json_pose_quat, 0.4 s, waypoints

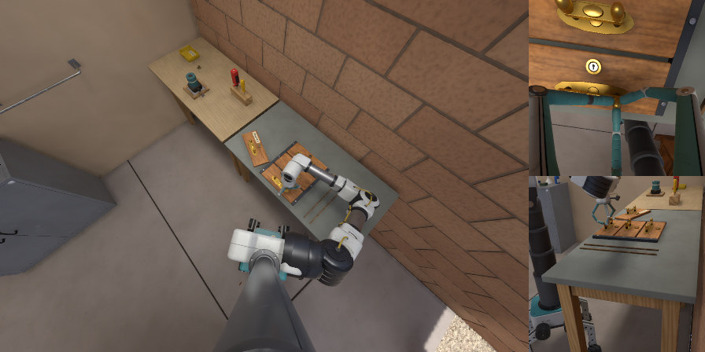R 388 -54 29, 0 0 -100, -84 -54 0, 11, tips 0 -11 166, 11 6 167, -11 6 167. Base. Camera 34 5 1125, 35 8 -93, 21 -98 0
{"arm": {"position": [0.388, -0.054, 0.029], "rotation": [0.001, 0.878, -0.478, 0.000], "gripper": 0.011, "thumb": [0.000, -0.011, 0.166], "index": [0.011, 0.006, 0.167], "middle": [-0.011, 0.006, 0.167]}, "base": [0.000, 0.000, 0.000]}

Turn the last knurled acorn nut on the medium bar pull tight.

{"arm": {"position": [0.387, -0.054, 0.029], "rotation": [0.001, 0.461, -0.887, -0.002], "gripper": 0.000, "thumb": [0.000, -0.003, 0.161], "index": [-0.003, 0.001, 0.159], "middle": [0.003, -0.001, 0.158]}}
